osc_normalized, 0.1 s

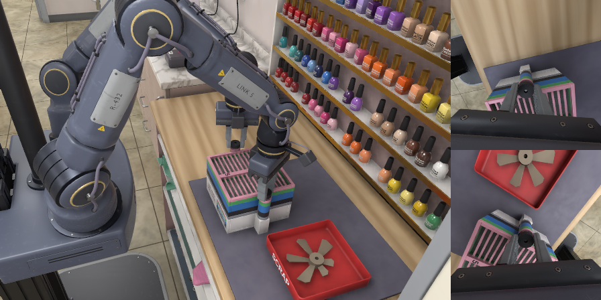R 465 -245 146, 0 -1 -100, -81 -58 1, 26. L 466 -41 145, 0 1 -100, 95 -32 0, 27. Base. Camera 141 -803 755, 29 74 -61, 94 -34 3

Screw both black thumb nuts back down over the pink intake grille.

[0.000, 0.000, 0.000, 0.000, 0.000, -0.329, 1.00, 0.000, -0.001, 0.000, 0.015, -0.005, -0.309, 0.99, 0.000, 0.000, 0.000]
